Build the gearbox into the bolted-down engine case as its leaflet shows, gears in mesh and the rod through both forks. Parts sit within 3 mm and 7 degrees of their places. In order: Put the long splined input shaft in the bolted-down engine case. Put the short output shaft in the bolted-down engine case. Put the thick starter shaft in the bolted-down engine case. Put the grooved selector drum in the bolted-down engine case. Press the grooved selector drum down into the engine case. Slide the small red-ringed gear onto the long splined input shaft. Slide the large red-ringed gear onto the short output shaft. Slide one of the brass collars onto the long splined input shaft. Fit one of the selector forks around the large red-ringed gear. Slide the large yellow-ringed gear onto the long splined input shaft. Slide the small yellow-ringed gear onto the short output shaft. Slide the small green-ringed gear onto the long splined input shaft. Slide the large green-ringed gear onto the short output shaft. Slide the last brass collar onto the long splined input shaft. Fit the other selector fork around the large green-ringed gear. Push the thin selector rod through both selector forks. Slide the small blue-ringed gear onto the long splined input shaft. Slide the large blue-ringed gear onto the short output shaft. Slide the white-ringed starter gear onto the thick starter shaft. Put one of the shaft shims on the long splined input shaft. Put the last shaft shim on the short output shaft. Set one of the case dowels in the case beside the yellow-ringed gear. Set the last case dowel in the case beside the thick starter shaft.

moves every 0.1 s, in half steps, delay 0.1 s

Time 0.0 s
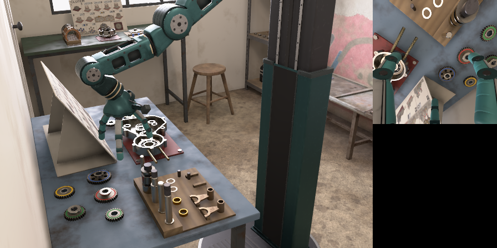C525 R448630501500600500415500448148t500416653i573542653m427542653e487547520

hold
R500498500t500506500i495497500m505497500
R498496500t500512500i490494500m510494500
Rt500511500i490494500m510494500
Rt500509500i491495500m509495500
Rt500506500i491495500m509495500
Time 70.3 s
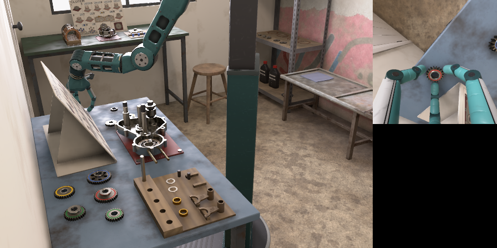C525 R381657628500600500557500418040t500471652i524514653m475514652e456595604

Rt500505500i495497500m504498500
Rt500501500i499499500m501499500
Rt500508496i488493494m512493494
R500502500t500517492i477487487m523487488
Rt500523489i471483481m529483482
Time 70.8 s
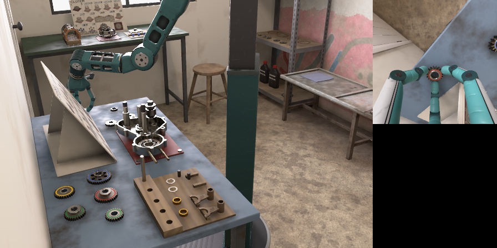C525 R381657628500600500557500418032t500476652i521512652m479512652e456595604

R500498500t500520490i473484483m526485484
R502500500t500515492i476486485
R500490500t500516492i475486484
R500480500m524486484
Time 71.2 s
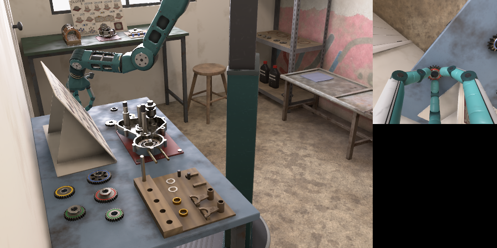C525 R381656628500600500557500418024t500481650i518510651m482510651e456595604

R502464500
R504452499
R506446497500498500500
R509448494500496500500
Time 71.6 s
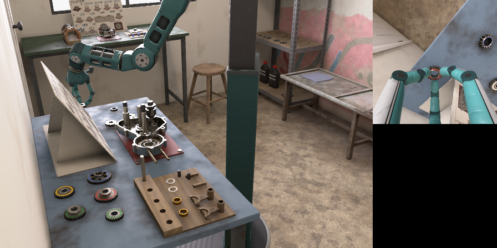C525 R381648628500600500557500418024t500481650i518510651m482510651e457595604

R515450491500494500500
R519450490500494500500
R524448487500492498500
R529444482500490498500
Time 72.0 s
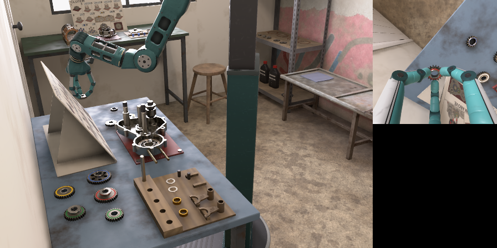C525 R385637626499600500560500420024t500481650i518510651m482510651e459596603

R540436476500486500500
R551428470500482500500
R562426464500478498500
R566428459500476498500
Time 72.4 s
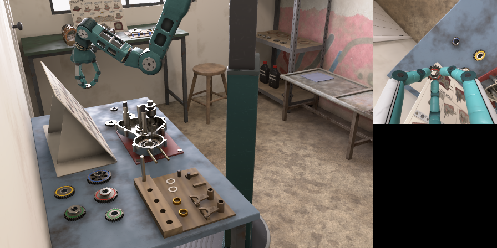C525 R394624621499600500568501427024t500481650i518510651m482510651e463598602

R562436462500478498500
R557444467500480498500
R546458473500484498500
R537472479500486498500
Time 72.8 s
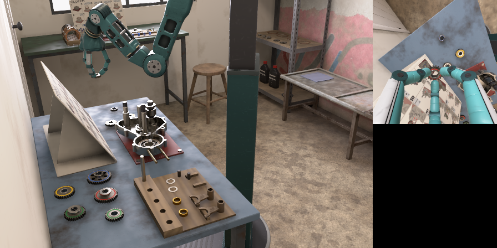C525 R406611614499600501579501438024t500481650i518510651m482510651e467600599

R524490485
R513504491500496498500
R506506497
hold
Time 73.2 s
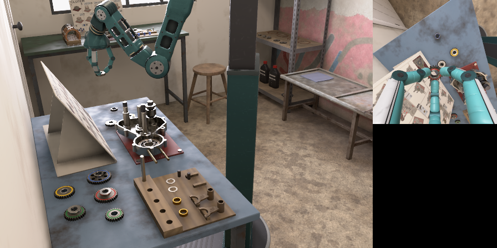C525 R411609611500600501582501443024t500481650i518510651m482510651e469601598

hold
R500500500
B500500501
B497500507
B491500519
B484500534
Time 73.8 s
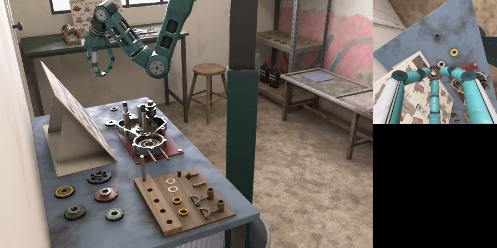C525 R411610610500600500582500443024t500481650i518510651m482510651e469601598

R504498497 B478499548
R506498497500498502500 B473498561
R504498497 B469498569
B466498574
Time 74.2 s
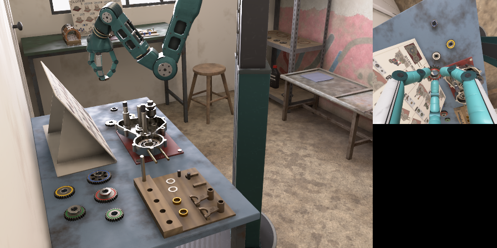C525 R418610596500600500589500454024t500481650i518510651m482510651e478601591

R500498500 B465497577
B464497580
B465497576
B467498569
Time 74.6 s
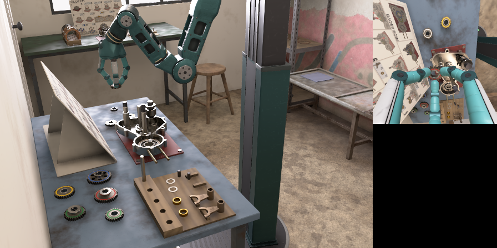C525 R434609572499600500597501475024t500481650i518510651m482510651e494601581

B471498563
B475498553
B481499541
R496502501 B487499526
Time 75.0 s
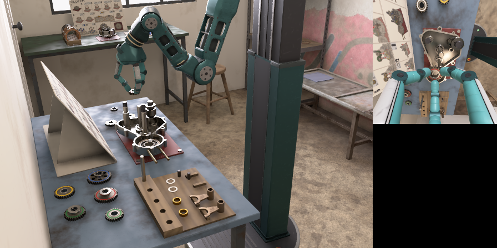C525 R452609556499600500600501494024t500481650i518510651m482510651e509601576

R496502503 B494499513
hold
hold
hold
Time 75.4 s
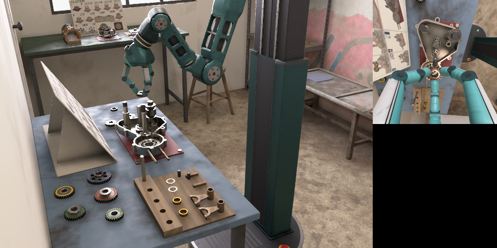C525 R458609553499600500600501499024t500481650i518510651m482510651e513601575

hold
hold
hold
hold
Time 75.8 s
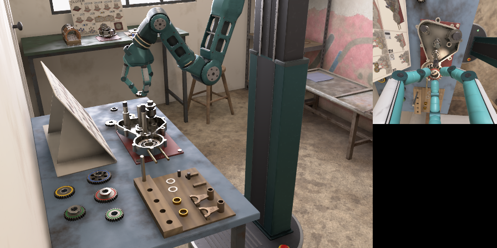C525 R457610553499600500600501499024t500481650i518510651m482510651e513601575

hold
R500490500 B500500500
R500482502
R500484502500496500500
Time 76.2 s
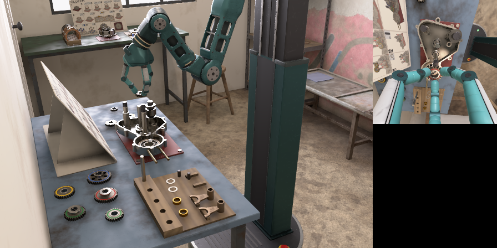C525 R457609553499600500600501499024t500481650i518510651m482510651e513601575

R499494504500494498500
R499512504500494498500
R498528502
R500536502
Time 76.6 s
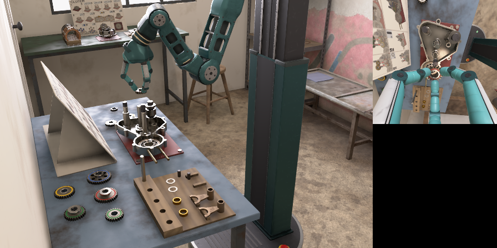C525 R457608554500600500600500502024t500481650i518510651m482510651e511601575

R502534502
R502526500
R500516500
R498506498
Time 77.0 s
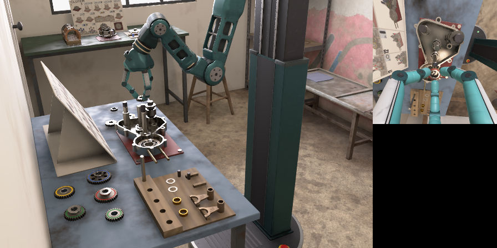C525 R457615554500600500600500502024t500481650i518510651m482510651e516602578

R500502500
hold
hold
R502504502
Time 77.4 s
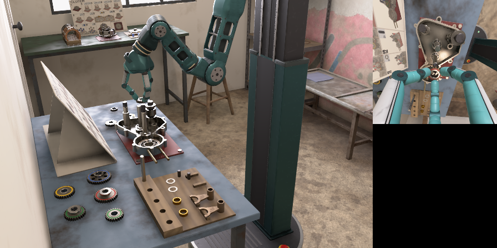C525 R457616554500600500600500502024t500481650i518510651m482510651e517603578

R502512502
R500516502
R500520500
R500532500
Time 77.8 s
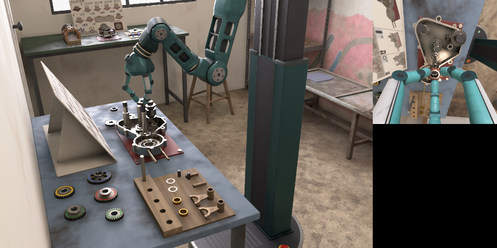C525 R457618554500600500600500502024t500481650i518510651m482510651e518603579

R500546500
R500558500
R500568500
R500570500
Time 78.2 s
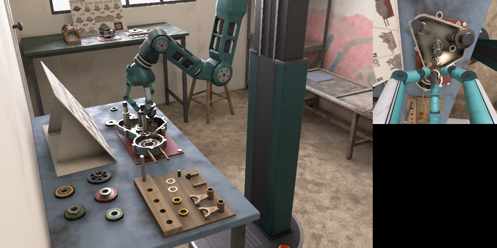C525 R457626554500600500600500502024t500481650i518510651m482510651e523604582

R500568502
R500554500
R500540500
R500528500
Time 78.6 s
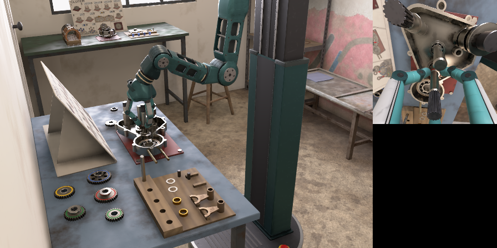C525 R457641554500600500600500502024t500481650i518510651m482510651e528606585

R500522500
R500512500
hold
hold
